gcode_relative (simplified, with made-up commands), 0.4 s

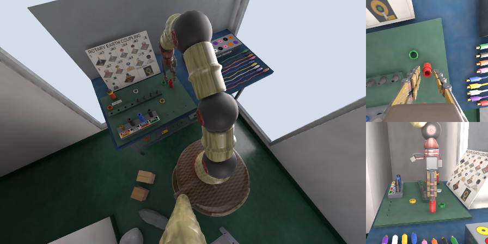R 683 -97 956, 0 0 -100, -14 -99 0, 40. Camera 33 161 1737, 36 -20 -91, -48 -88 0

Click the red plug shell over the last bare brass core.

G91 G1 X-0.3 Y0.1 Z-4.7
